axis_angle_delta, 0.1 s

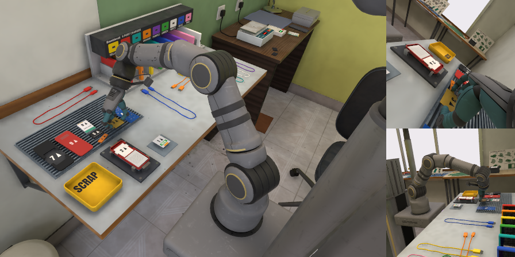R 496 19 32, -14 0 -99, 0 100 0, 25, tips 14 14 91, 14 64 92, 6 38 53. Base. Camera 10 416 586, 35 -65 -67, -82 -56 11

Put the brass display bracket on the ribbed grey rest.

position: 0.6 -0.4 -1.5; rotation: 0.07 1.00 0.00 0.4; gripper: 0.9; thumb: 0.0 0.9 -0.3; index: 0.1 -1.0 -0.3; middle: 0.0 0.0 0.0
base: 0.0 0.0 0.0
